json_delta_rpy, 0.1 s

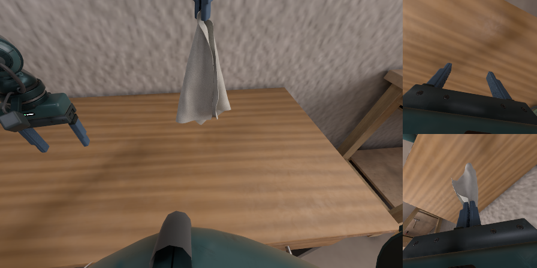R 503 -59 1228, 20 0 -98, 57 81 11, 3. L 431 283 983, 0 0 -100, -9 100 0, 81. Base. Head -7 45. Camera 110 -10 1296, 70 -8 -70, -12 -99 0

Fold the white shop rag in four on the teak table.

{"right": {"position": {"x": -0.1, "y": 13.4, "z": 0.1}, "rotation": {"roll": -0.4, "pitch": 0.3, "yaw": 2.4}, "grip": 0.05}}
